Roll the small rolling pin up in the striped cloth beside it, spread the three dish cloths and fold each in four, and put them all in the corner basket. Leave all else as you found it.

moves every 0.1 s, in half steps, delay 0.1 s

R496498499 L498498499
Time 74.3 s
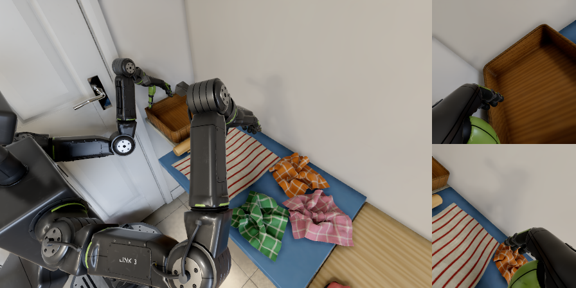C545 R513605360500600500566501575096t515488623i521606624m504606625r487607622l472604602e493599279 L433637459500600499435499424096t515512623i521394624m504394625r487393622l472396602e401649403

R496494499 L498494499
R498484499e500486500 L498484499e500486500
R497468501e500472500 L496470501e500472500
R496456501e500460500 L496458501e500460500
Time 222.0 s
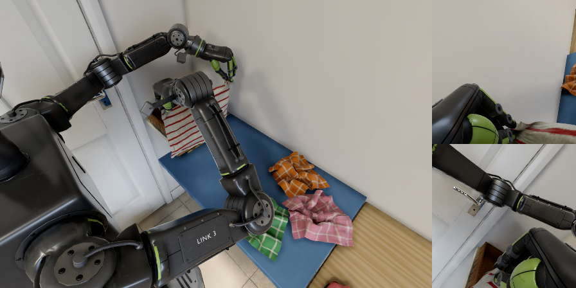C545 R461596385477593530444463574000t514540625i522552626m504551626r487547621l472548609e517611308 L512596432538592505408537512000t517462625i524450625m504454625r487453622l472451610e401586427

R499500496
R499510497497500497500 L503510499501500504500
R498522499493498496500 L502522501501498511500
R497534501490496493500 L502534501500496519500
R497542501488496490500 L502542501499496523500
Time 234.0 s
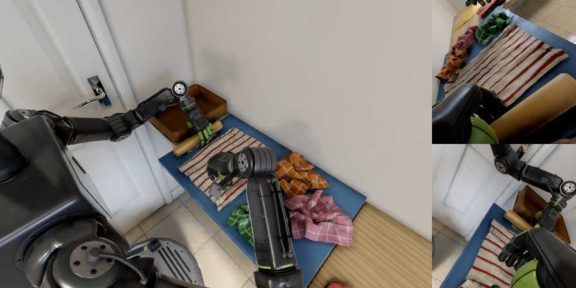C545 R501635344497600504436495576035t515522624i521572625m504572625r487572622l472575609e525617257 L477660418500600500432500574045t515484624i521424625m504424625r487424622l473423609e399634409

Lt500496500i500505500m500505500r500505500l500505500
Lt500501500i500505500m500505500r500505500l500505500
Li500505500m500505500r500505500l500505500
Li500505500m500505500r500505500l500505500
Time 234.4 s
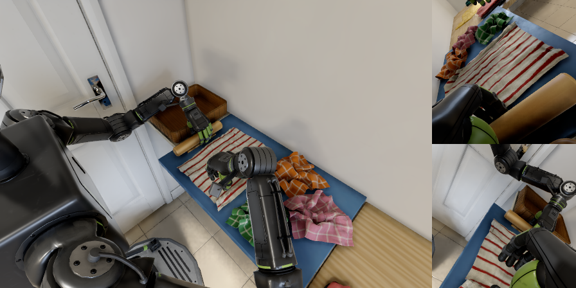C545 R501635344497600504436495576035t515522624i521572625m504572625r487572622l472575609e525617257 L477660418500600500432500574039t515484625i521430625m504430625r487429622l473429609e399634409

Li501500500m500505500r500505500l500505500
Lt500494499i500502499m500501499r500501500
L497498501t501486498i500505499m500502499r500502499
Lt501479496i499509498m500504498r501504499
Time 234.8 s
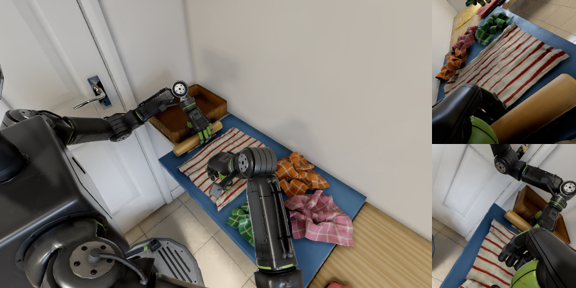C545 R501635344497600504436495576035t515522624i521572625m504572625r487572622l472575609e525617257 L477660418500600500433500574037t515484624i521432625m504432625r487432622l473433609e400634409

Lt501479496i499510498m500505498
Lt501479496i500511497m500507498l500502500
Lr500504499
Lt501479496
hold
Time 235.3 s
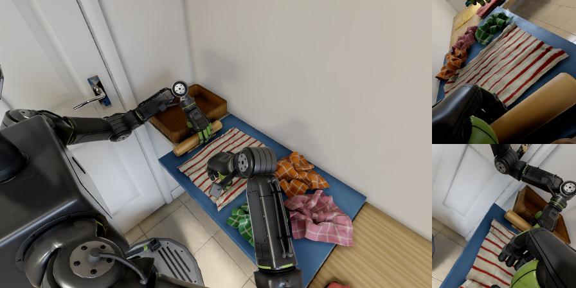C545 R501635344497600504436495576035t515522624i521572625m504572625r487572622l472575609e525617257 L477660418500600500433500574034t516482624i521433625m504433625r487432622l473434609e400634409

hold
L498486499
L498474499
L501462498
L504456495
L514464483
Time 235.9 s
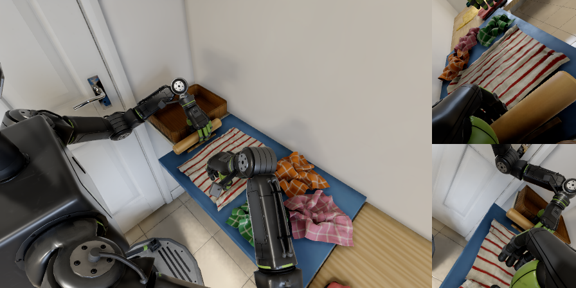C545 R501635344497600504436495576035t515522624i521572625m504572625r487572622l472575609e525617257 L477656418500600500432500574034t516482624i521433625m504433625r487433622l473434609e400633410

L524476472
R499498497 L530484465t499479495l501502500
L532488466
L532492466
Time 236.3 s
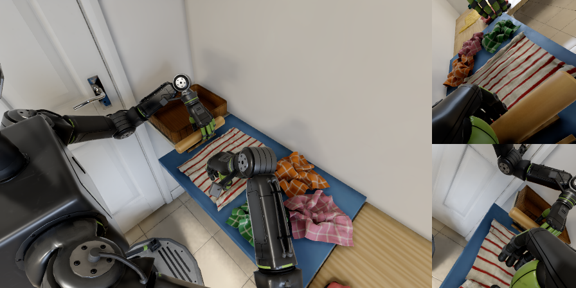C545 R501635344497600504436495576035t515522624i521572625m504572625r487572622l472575609e525617257 L483651412499600500433500574034t516482624i521433625m504433625r487433622l473435609e406631409

L531496468501498498500
L530500465
L530500465500498500500
L532500466500498500500
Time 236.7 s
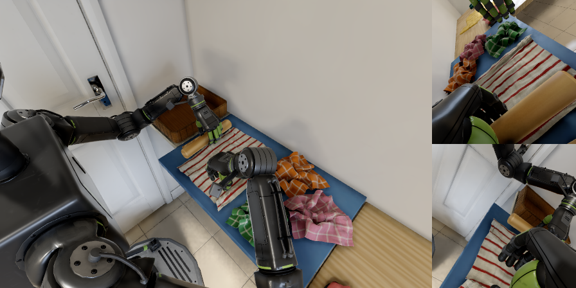C545 R501635344497600504436495576035t515522624i521572625m504572625r487572622l472575609e525617257 L489651406500600500432500573034t516482624i521433625m504433625r487433622l473435610e410632407

L532500466t498479495r500504499
L529500467501498498500
L530498465e520494492
L529498467500498500500e517486499
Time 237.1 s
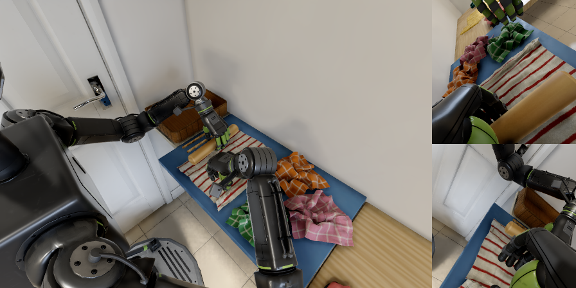C545 R501635343497600504436495576035t515522624i521572625m504572625r487572622l472575609e525617257 L497651398500600500431500572034t516482624i521433625m504433625r487433622l473435610e417631403

L529500467e518482504
L527510469e515486500
L524520472e513496494
L517524478
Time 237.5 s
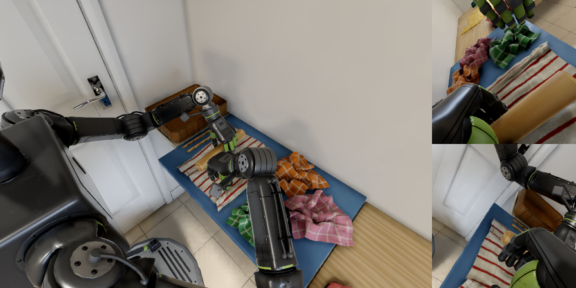C545 R501635343497600504436495576035t515522624i521572625m504572625r487572622l472575609e525617257 L504653391499600500430500572034t516482624i521433625m504433625r487433622l473435610e420629403

L514524483
L507520492t497479495m501505498
L499518497
hold
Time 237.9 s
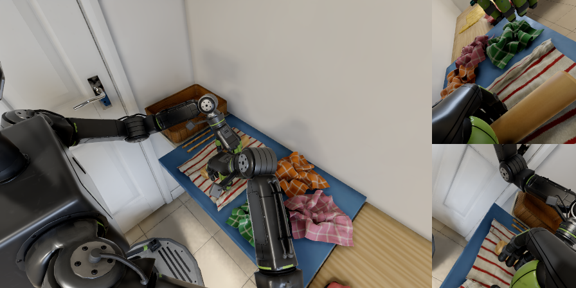C545 R501635343497600504436495576035t515522624i521572625m504572625r487572622l472575609e525617257 L507659388500600500430500572034t516482624i521433625m504433625r487433622l473435610e421630401

hold
L497496501
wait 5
L497496501
hold
hold
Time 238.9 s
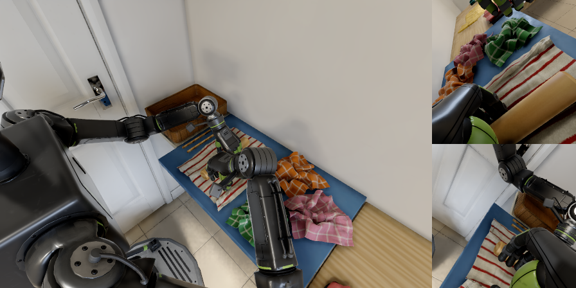C545 R501635343497600504436495576035t515522624i521572625m504572625r487572622l472575609e525617257 L507660389500600500430500572034t516482624i521433625m504433625r487433622l473435610e421631401

hold
Lt498489499i500505499m500502500r500502499
Lt501500500i500501500m500501500r500501500l500500501
Lt500502500i500498500m500498500r500498500l500498500
Lt500503500i500496500m500496500r500495500l500496500
Lt499508500i500487500m500486500r500486500l500485499
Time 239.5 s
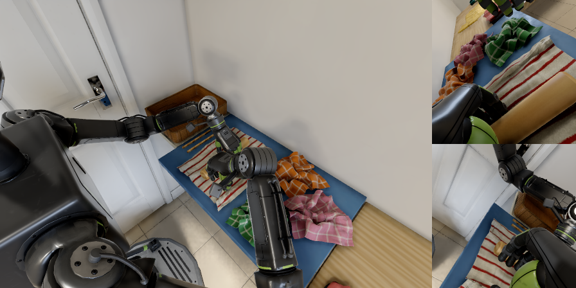C545 R501635343497600504436495576035t515522624i521572625m504572625r487572622l472575609e525617257 L507660389500600500430500572037t516485625i521432625m504432626r487432622l473434610e421631401

Lt499510500i500484500m500484500l500482500
Lt499504500i500489500m500489500r500489500l500485499
Lt500499500
hold
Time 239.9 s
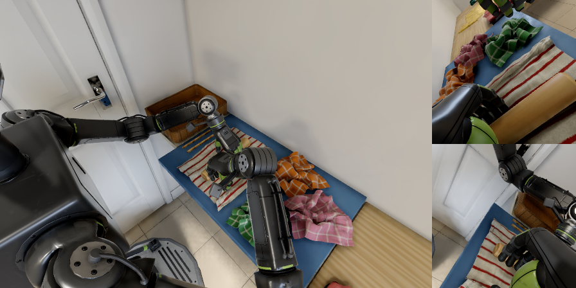C545 R501635343497600504436495576035t515522624i521572625m504572625r487572622l472575609e525617257 L507660389500600500430500572061t515493625i522417625m504417626r487419622l473416610e421630401

hold
Lr501500500
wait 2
L498486499
L496474499
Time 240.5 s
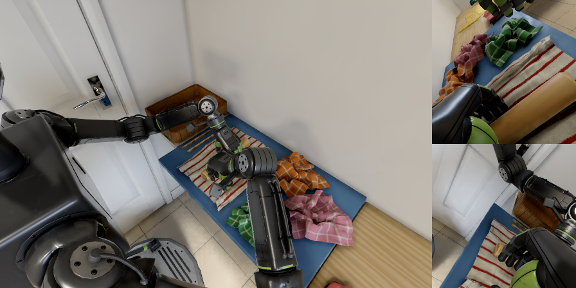C545 R501635343497600504436495576035t515522624i521572625m504572625r487572622l472575609e525617257 L507659389500600500430500572059t515490625i522416625m504416626r488416622l473414609e421630401

L497458501
L497454503
L498458514501498498500
L497470528
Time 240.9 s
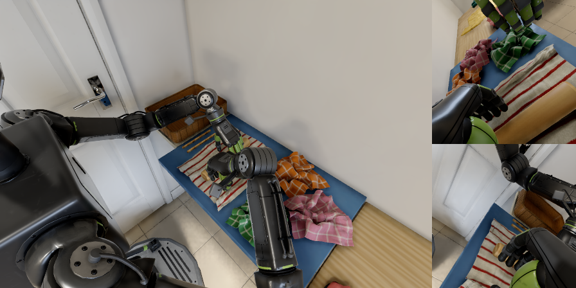C545 R501635343497600504436495576035t515522624i521572625m504572625r487572622l472575609e525617257 L507651390500600500430500571059t515490625i522416625m504416626r488416622l473414609e422627403

L497480541503500499500
L497486547503500497500
L497488549504500495500
L497488549
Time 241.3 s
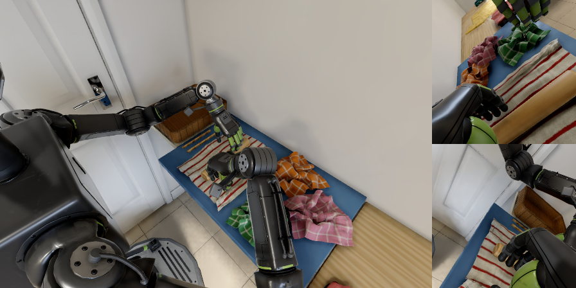C545 R501635343497600504436495576035t515522624i521572625m504572625r487572622l472575609e525617257 L507648399502600502430500571059t515490625i522416625m504416626r488416622l473414609e422623406

L498490539503500497500
L498492527
L498494514
hold
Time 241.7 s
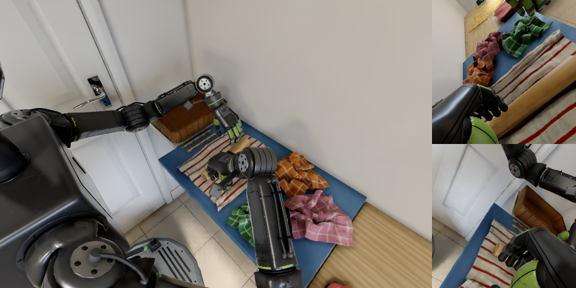C545 R501635343497600504436495576035t515522624i521572625m504572625r487572622l472575609e525617257 L507646406504600503430500571059t515490625i522416625m504416626r488416622l473414609e422621407

hold
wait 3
L499500497
hold
hold
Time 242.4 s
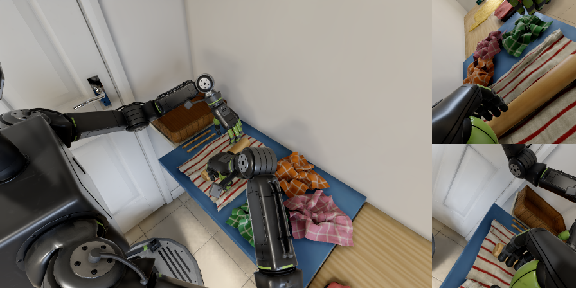C545 R501635343497600504436495576035t515522624i521572625m504572625r487572622l472575609e525617257 L507646406504600504430500571059t515490625i522416625m504416626r488416622l473414609e422621407

hold
R490500512t500501500r500499500l500499500 L498498506t500488500i499512500m500512500r500512500l500512500
R483502526498498499500 L499502510
R475506540 L501504517t500498500i500503500m500503500r500506499l500506500
R470508549499498497500 L502506521497500501500t500494499i500503499m500502499r500503499l500503500
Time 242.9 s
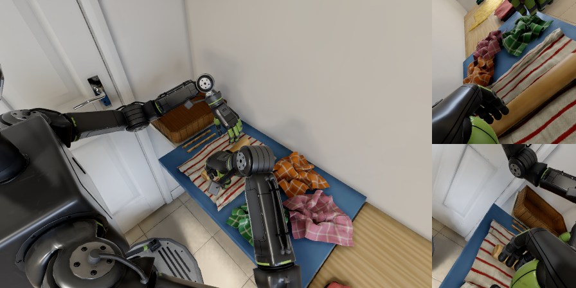C545 R499636347497600503435495576035t515522624i521572625m504572625r487572622l472574609e525619263 L507647407504600504430500571039t515480625i521427625m504427626r488426622l473425609e422620407

R466508552499496497500 L501504523t500497500i500503500m500502500
R467508550499496497500 L502504521499500502500t500494499m500504499l500502500
R467508550499498497500 L502504521499500502500t501488497i500507499m500505499
R467508550499498497500 L502506521t499500500i500501500m500501500
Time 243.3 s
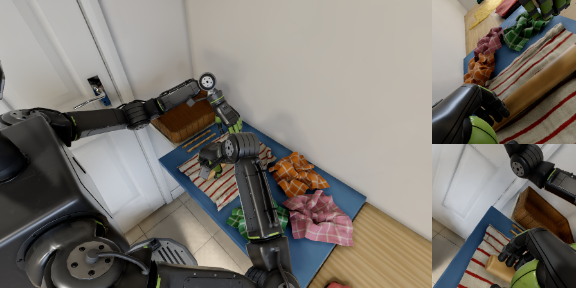C545 R493638358498600502433497574034t515522624i521572625m504572625r487572622l472574609e524621276 L508649412502600502430500571033t515477624i521429625m504428625r488428621l472426609e424618407

R469508551499496497500 L503506522t500503501i500499500
R469508551 L503506522498500499500
R467508550501498498500 L502506521497500501500
R467508550499498497500 L502504521t500501500
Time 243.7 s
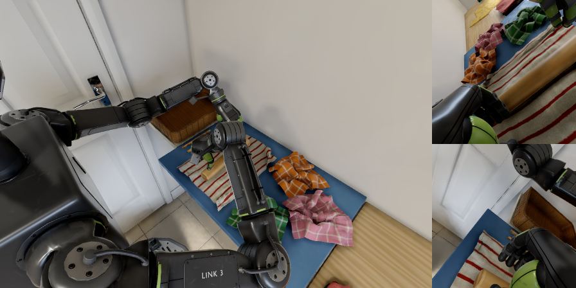C545 R486640369499600501432499573034t515522624i521572625m504572625r487572622l472574609e521621289 L509651417502600501430501571033t515477624i521429625m504429625r488428621l472426609e427615407

R467510550498498499500 L503504522
R470516549500498500500 L502506520499500502500
R471524543501498498500 L501508515
R475532538 L501512511
